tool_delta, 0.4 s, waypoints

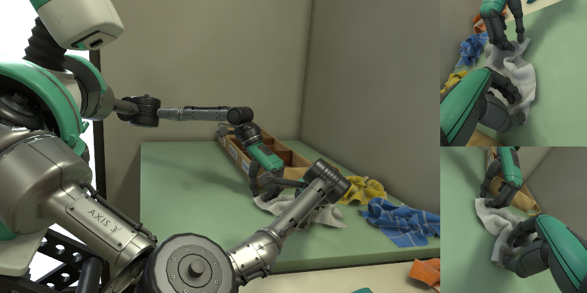R 201 354 730, 5 94 34, 15 -34 93, 24, tips 15 27 124, 23 66 126, 6 66 125, -10 40 66, -22 39 59. L 130 362 865, -2 100 1, -77 -2 63, 21, tips 15 -23 125, 23 -59 125, 6 -60 125, -10 -41 65, -21 -39 59. Base. Camera 377, 1 26 97, 100 -4 0

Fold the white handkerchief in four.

R499500502500500500502t500497501i500500500m500500500r500500500l500499499 L500500504499500500486t501490498i500505499m500505499r500500497l500500498 B500500500
